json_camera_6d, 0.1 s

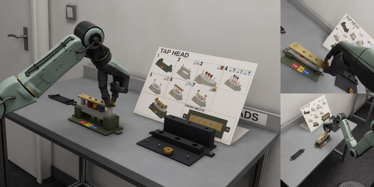R -103 21 1070, -7 95 30, 62 -19 76, 9, tips 12 38 149, 25 77 150, 8 54 84, -14 49 75. Camera 453, 6 -95 -29
{"arm": {"position": [-0.103, 0.021, 1.070], "rotation": [-0.782, -0.235, 0.578, 0.620, -0.194, 0.760], "gripper": 0.009, "thumb": [0.012, 0.038, 0.149], "index": [0.025, 0.077, 0.150], "middle": [0.008, 0.054, 0.084], "ring": [-0.014, 0.049, 0.075]}}

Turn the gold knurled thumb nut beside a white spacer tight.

{"arm": {"position": [-0.103, 0.021, 1.070], "rotation": [-0.781, -0.235, 0.578, 0.621, -0.193, 0.760], "gripper": 0.000, "thumb": [0.021, 0.047, 0.147], "index": [0.022, 0.068, 0.148], "middle": [0.008, 0.054, 0.083], "ring": [-0.014, 0.049, 0.075]}}
